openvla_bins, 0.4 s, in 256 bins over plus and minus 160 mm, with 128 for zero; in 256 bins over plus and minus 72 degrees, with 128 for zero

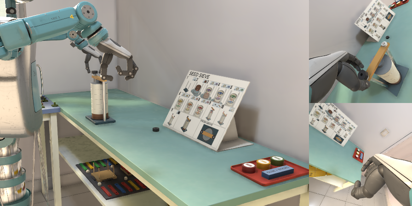R -108 -64 1110, 0 98 22, 97 -5 24, 21, tips 16 21 106, 17 72 107, 6 44 74. L -326 -175 1970, -2 98 22, -99 1 -12, 43, tips 15 -18 124, 23 -76 125, 7 -76 125. Base. Camera 1273, 0 -98 -21

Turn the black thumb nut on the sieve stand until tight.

128 128 128 128 128 128 58 128 128 128 128 128 128 128 128 128 129 127 129 129 58 112 115 128 128 128 128 128 128 128 128 128 128 128 128
